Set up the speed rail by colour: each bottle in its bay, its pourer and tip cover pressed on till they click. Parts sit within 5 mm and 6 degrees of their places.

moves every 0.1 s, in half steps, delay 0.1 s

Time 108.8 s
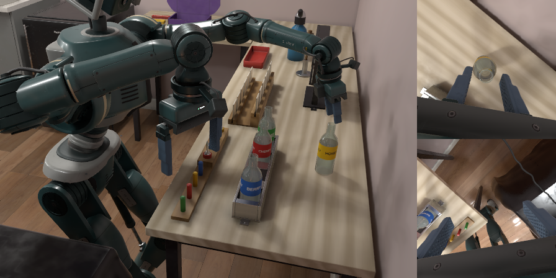C529 R498608423500600500430500428110e427575413 L598644543525597504517500401044e526589588

L498510498
L496524496
L498540496
L500548498
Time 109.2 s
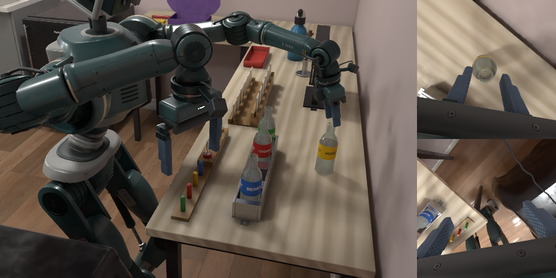C529 R498608423500600500430500428110e427575413 L598648542525597504517500401044e526590589

L500540500
L500526500
L500512500
hold
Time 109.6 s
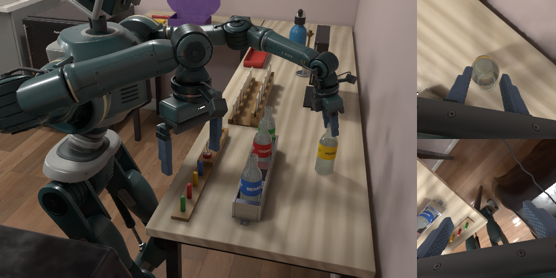C529 R498608423500600500430500428110e427575413 L598655542525597505517500401044e527594589

hold
L500500500500500500460
L500500500500500500460
L500500500500500500460
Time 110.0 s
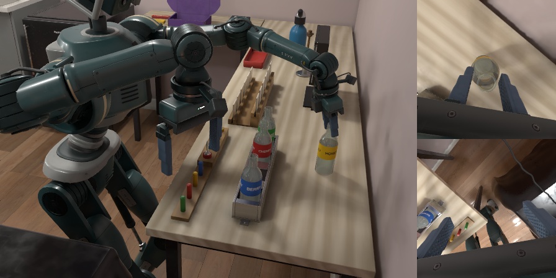C529 R498608423500600500430500428110e427575413 L598655542525597505517500401036e527594589

hold
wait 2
L500498500
L500488500
L496472498
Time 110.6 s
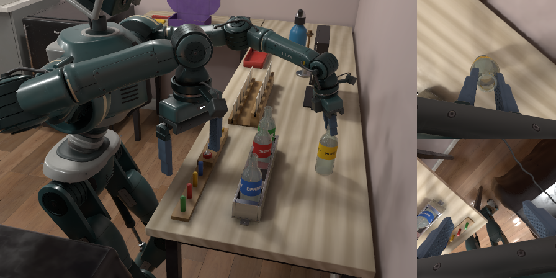C529 R498608423500600500430500428110e427575413 L598655542525597505517500401025e527594589

L478454489
L457446482
L435450471
L420460464500502500500e487450523
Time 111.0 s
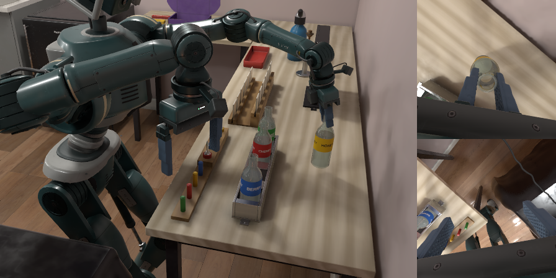C529 R498608423500600500430500428110e427575413 L591646540526597505517500401025e526588591

L410466460
L406470460
L406476458
L406482458
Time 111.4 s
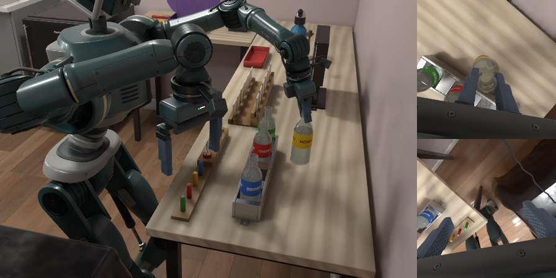C529 R498608423500600500430500428110e427575413 L572639531526596504516500401025e523579595

L406490456500502500500
L404494456
L410500460e489476477
L420502464e489480475
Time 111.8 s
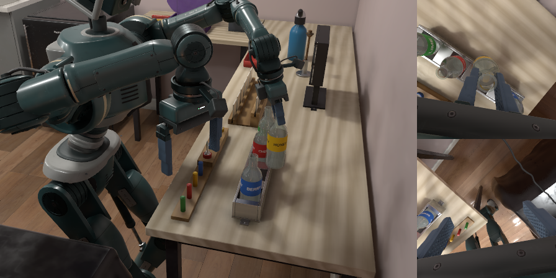C529 R498608423500600500430500428110e427575413 L552637522526596504515500401025e521573593

L441502473500502502500e493488480
L465502482
L484500491
L494500498
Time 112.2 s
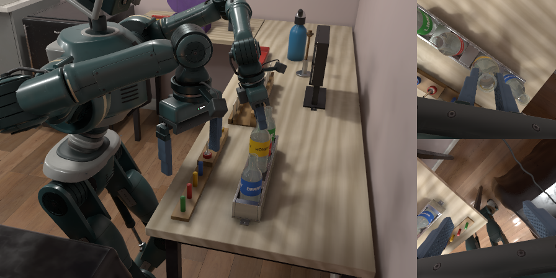C529 R498608423500600500430500428110e427575413 L541638517525597504514500401025e520570589

hold
hold
L500508502
L500516504
L502522502
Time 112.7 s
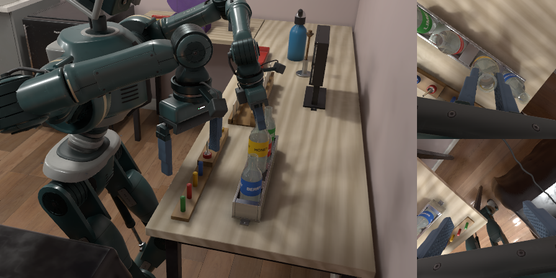C529 R498608423500600500430500428110e427575413 L540638517525597504514500401025e520571589

L502522500
L500530500
L500538500
L500546500
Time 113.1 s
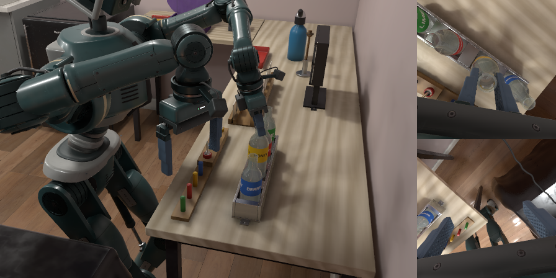C529 R498608423500600500430500428110e427575413 L540644517525597504514500401025e521573588

L498544500
L498534500
L500522500
hold
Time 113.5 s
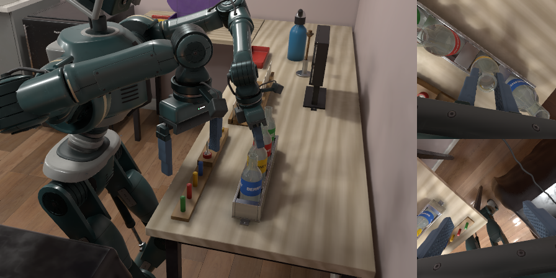C529 R498608423500600500430500428110e427575413 L540653517525597504514500401025e522577587

L500502500
hold
hold
L500502502500500500516
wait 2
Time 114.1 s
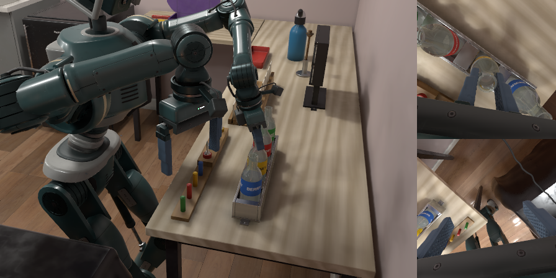C529 R498608423500600500430500428110e427575413 L540654517526597504514500401026e523578587

hold
hold
hold
L500494500
L500480500
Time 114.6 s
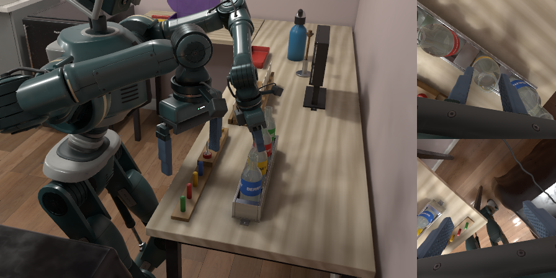C529 R498608423500600500430500428110e427575413 L540654518525597504514500401041e523578587

L500458500
L500436500e486466507
L490436508500500502481
L475458521498500504500
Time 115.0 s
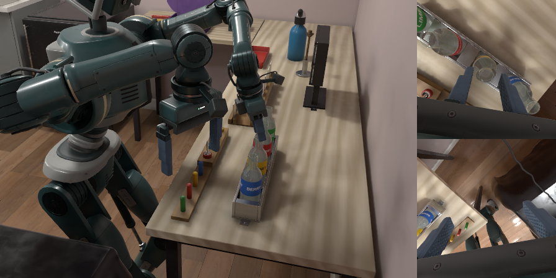C529 R498608423500600500430500428110e427575413 L540644518526597504514500401041e521574588

L456488540498498508500
L439518555499498512500
L429540563499498514500
L427556565497498516500
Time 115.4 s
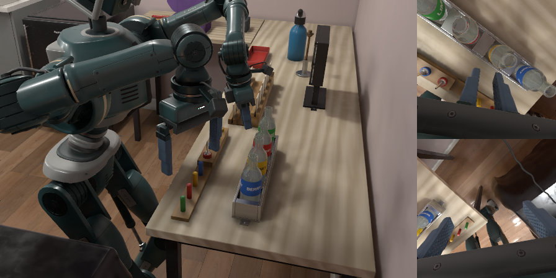C529 R498608423500600500430500428110e427575413 L530643527519598503515500401022e520571597

L429562563497500516500e504522554
L431564563499500516500e504524550
L433562559499498516500e504528546
L437560557497498514500e502530542
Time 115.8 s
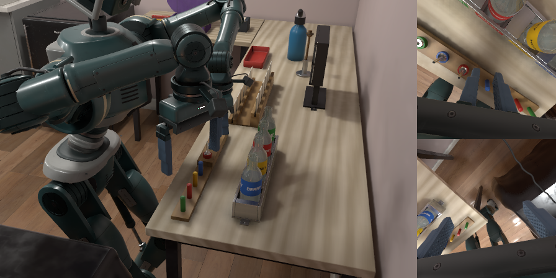C529 R498608423500600500430500428110e427575413 L514656541508600501516500401022e521575609

L448548546497500512500
L465532530500500508500
L481518517
L494508506500500502500
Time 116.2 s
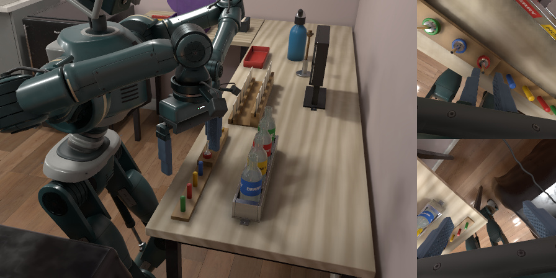C529 R498608423500600500430500428110e427575413 L505665549501600500517500401022e521581616

L498502502
hold
hold
L498514500
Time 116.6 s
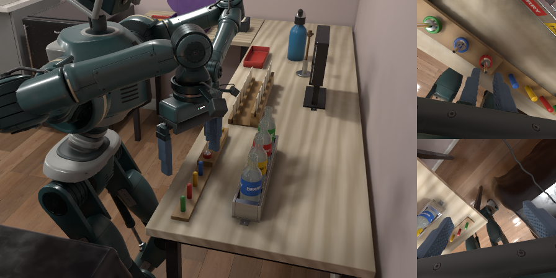C529 R498608423500600500430500428110e427575413 L504666550500600500517500401022e521582617

L496530500
L496548500
L498556500
L500548500
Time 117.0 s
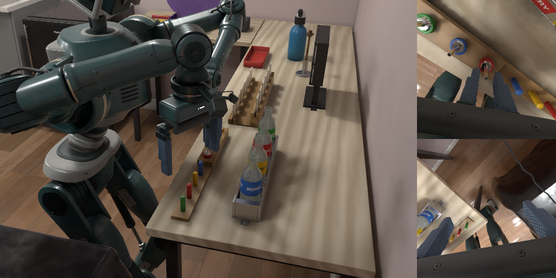C529 R498608423500600500430500428110e427575413 L503673550500600500517500401022e523585615

L500532500
L500516500
hold
hold
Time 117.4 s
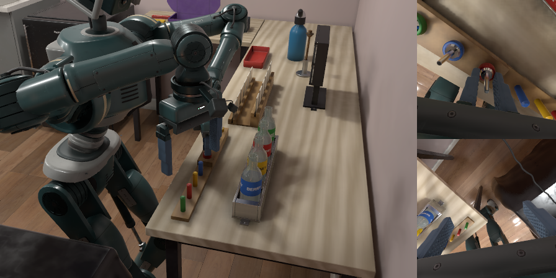C529 R498608423500600500430500428110e427575413 L503679550500600500517500401022e524590614

L500500500500500500478
hold
hold
hold
L500498500
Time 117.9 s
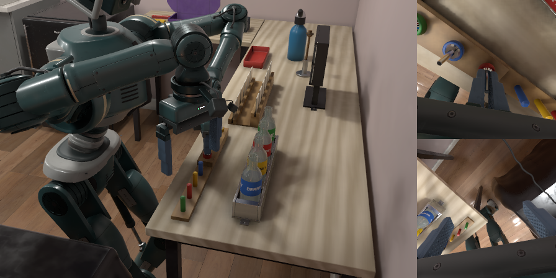C529 R498608423500600500430500428110e427575413 L503679550500600500517500401007e524590614

L500488500e496486498
L500474500
L504448500
L510426498
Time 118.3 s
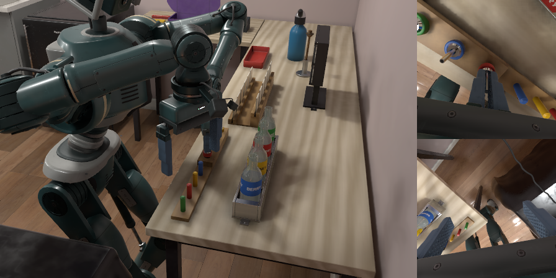C529 R498608423500600500430500428110e427575413 L503677550500600500517500401007e524587614

L528416495
L547418490
L561422487
L567426487e488474505
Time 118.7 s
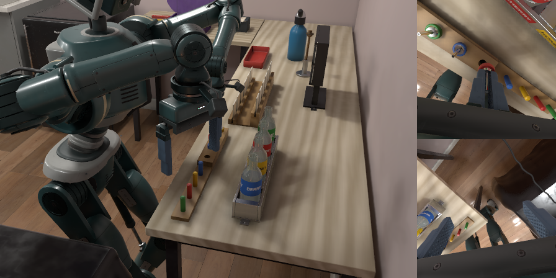C529 R498608423500600500430500428110e427575413 L509660549500600500517500401007e520580619

L571428487e490474500
L571430487e492478494
L573432487
L577436486
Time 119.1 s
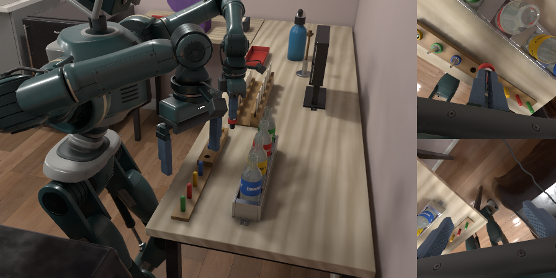C529 R498608423500600500430500428110e427575413 L524644546500600500517500401007e518574620

L577450486
L573466485
L555482488
L536492494
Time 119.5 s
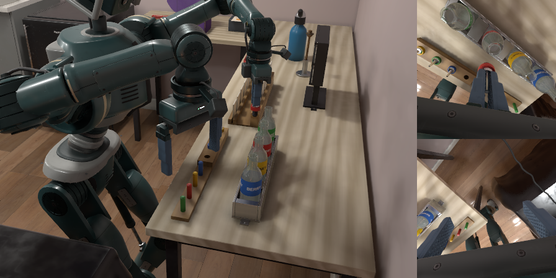C529 R498608423500600500430500428110e427575413 L540633543500600500516500401007e519573615

hold
L504500500
hold
hold
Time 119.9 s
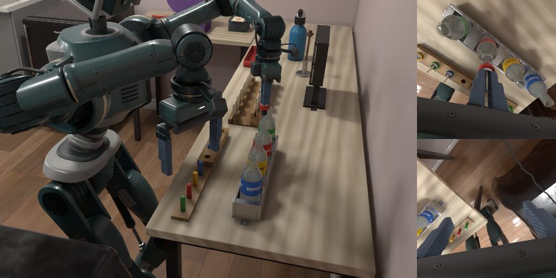C529 R498608423500600500430500428110e427575413 L545632542500600500516500401007e519574613

L504512498
L506522498
L504526498e504506494
L502526498e502504496
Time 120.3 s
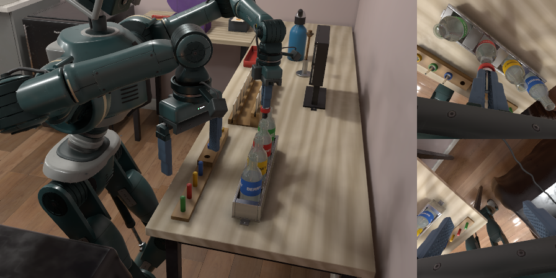C529 R498608423500600500430500428110e427575413 L546635542500600500517500401007e520575613

L500530500
L500534500
L500538500
L500538500
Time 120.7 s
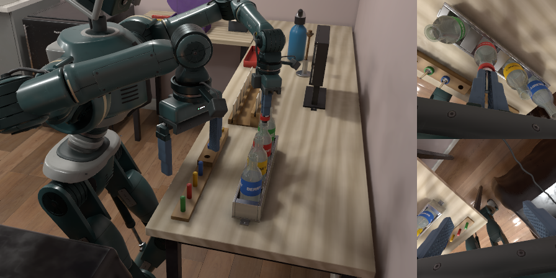C529 R498608423500600500430500428110e427575413 L546642541500600500517500401007e521577612

L500536500
L500544502
L500546502
L500544500
